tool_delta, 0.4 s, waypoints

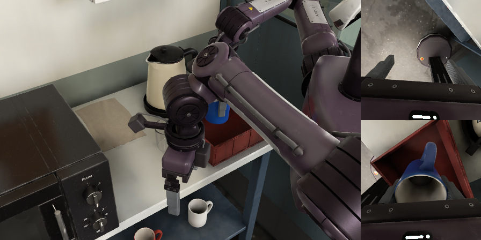R 123 722 945, 0 100 -1, -16 1 99, 79. L 11 574 488, 1 100 0, 32 0 95, 110. Camera 866, 0 64 77, 100 -1 0

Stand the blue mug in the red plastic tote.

R488509570499500500491 L500499501
